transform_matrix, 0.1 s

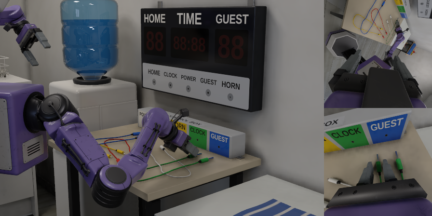R 405 -571 828, 63 -43 -64, -56 -83 0, 30. L 464 60 1150, -22 -67 -71, -19 -69 70, 94. Camera -1030 -910 1305, 93 29 -21, 30 -95 0
right matrix: 0.532 -0.561 0.634 0.405 -0.359 -0.828 -0.431 -0.571 0.767 0.001 -0.642 0.828; gripper: 0.030
left matrix: 0.958 -0.186 -0.217 0.464 -0.284 -0.688 -0.668 0.060 -0.025 0.701 -0.712 1.150; gripper: 0.094

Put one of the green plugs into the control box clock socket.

right matrix: 0.532 -0.559 0.635 0.405 -0.358 -0.829 -0.430 -0.571 0.767 0.001 -0.641 0.819
left matrix: 0.959 -0.185 -0.215 0.464 -0.282 -0.689 -0.668 0.060 -0.025 0.701 -0.712 1.150
